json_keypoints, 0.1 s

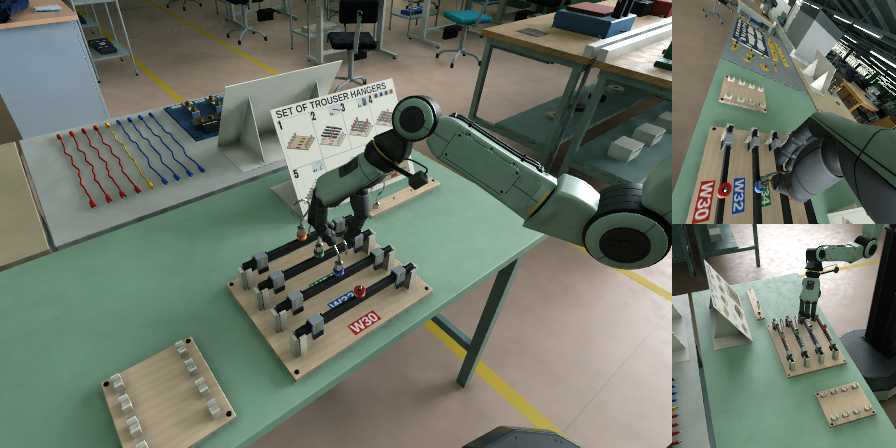R 647 120 191, -1 0 -100, 79 62 -1, 15, tips 19 39 149, 27 73 150, 5 73 150, -16 74 145. Base. Camera 321 621 709, 43 -64 -63, -82 -57 2
{"arm": {"points": [647.8, 119.6, 311.1, 632.9, 109.0, 191.2, 660.2, 130.5, 191.0], "thumb": [19.1, 39.1, 149.0], "index": [27.1, 72.7, 150.1], "middle": [5.3, 73.3, 149.7], "ring": [-16.1, 73.5, 145.3]}, "base": [0.0, 0.0, 0.000]}

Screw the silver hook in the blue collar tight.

{"arm": {"points": [649.3, 121.4, 310.3, 632.8, 115.2, 190.4, 664.2, 127.8, 190.2], "thumb": [20.1, 40.1, 148.0], "index": [27.1, 71.9, 149.3], "middle": [5.3, 72.8, 149.6]}, "base": [-0.2, 0.0, 0.000]}
